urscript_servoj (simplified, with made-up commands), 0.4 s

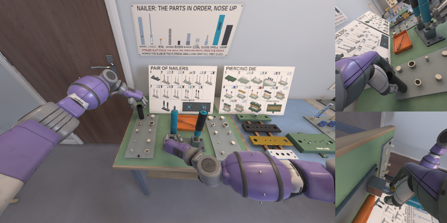R joints 90 37 -107 117 -33 -41 21, 488 42 855, 93 14 -34, -15 99 0, 16, tips 15 25 125, 16 69 126, 6 43 74, -10 40 66. L joints 92 36 -50 45 95 -75 -70, 639 263 870, 2 -5 -100, -40 92 -5, 27, tips 15 -26 124, 24 -68 125, 6 -70 125, -10 -40 63. Torso joints 408. Base. Head 10 42. Camera 177 14 1295, 73 13 -67, 17 -99 0
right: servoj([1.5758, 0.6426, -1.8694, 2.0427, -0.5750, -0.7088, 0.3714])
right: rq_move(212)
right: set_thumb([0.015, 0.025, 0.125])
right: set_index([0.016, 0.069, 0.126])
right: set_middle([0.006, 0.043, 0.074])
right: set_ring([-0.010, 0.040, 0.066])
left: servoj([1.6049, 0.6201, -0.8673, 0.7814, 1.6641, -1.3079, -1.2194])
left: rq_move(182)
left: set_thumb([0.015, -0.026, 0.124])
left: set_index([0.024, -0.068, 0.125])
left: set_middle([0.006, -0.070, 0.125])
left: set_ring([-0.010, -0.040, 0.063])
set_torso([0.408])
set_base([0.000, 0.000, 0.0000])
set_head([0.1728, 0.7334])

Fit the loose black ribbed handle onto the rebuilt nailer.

right: servoj([1.5724, 0.6419, -1.8694, 2.0399, -0.5786, -0.7078, 0.3735])
right: set_index([0.016, 0.070, 0.125])
left: servoj([1.6662, 0.6847, -0.9002, 0.9336, 1.6868, -1.3489, -1.0772])
left: rq_move(223)
left: set_thumb([0.016, -0.043, 0.120])
left: set_index([0.023, -0.060, 0.124])
left: set_middle([0.006, -0.060, 0.122])
left: set_ring([-0.010, -0.040, 0.059])
set_torso([0.409])
